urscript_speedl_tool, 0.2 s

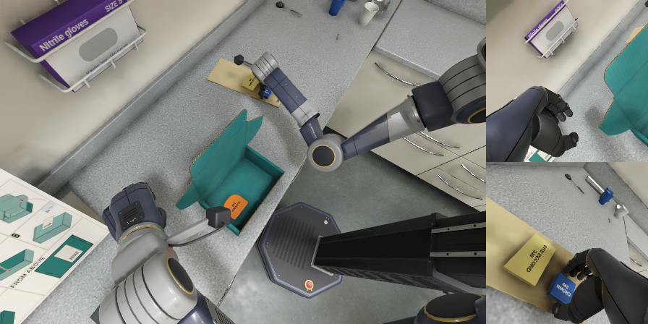R 135 670 611, 0 100 0, 47 0 88, 55, tips 15 12 125, 21 82 125, 4 83 125, -13 84 121, -27 86 109. L -150 440 89, -10 98 14, 58 17 -79, 27, tips 15 -26 124, 21 -68 125, 4 -68 125, -13 -69 122, -27 -71 109. Base. Camera 694, 6 91 40, 100 -6 0

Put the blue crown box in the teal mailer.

speedl(in_tool([-0.002, -0.003, 0.017, 0.00, 0.00, 0.00]), a=5) # right
rq_move(102) # right
set_thumb([0.000, 0.000, 0.000]) # right
set_index([0.000, 0.000, 0.000]) # right
set_middle([0.000, 0.000, 0.000]) # right
set_ring([0.000, 0.000, 0.000]) # right
set_little([0.000, 0.000, 0.000]) # right
speedl(in_tool([0.000, 0.000, 0.000, 0.00, 0.00, 0.00]), a=5) # left
rq_move(183) # left
set_thumb([0.000, 0.000, 0.000]) # left
set_index([0.000, 0.000, 0.000]) # left
set_middle([0.000, 0.000, 0.000]) # left
set_ring([0.000, 0.000, 0.000]) # left
set_little([0.000, 0.000, 0.000]) # left
set_base([0.000, 0.000, 0.00])
